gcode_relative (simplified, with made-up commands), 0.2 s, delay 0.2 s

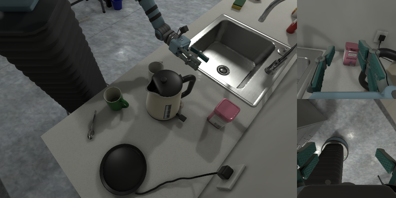R 552 -212 217, 0 0 -100, 0 -100 0, 120. L 247 778 177, 77 64 -1, 63 -75 19, 52. Camera 681 564 658, -47 0 -88, 0 100 0

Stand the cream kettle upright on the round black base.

T2 G91 G1 X12.8 Y-18.5 Z-10.9 A1.6 B3.4 C-6.0 S52.2
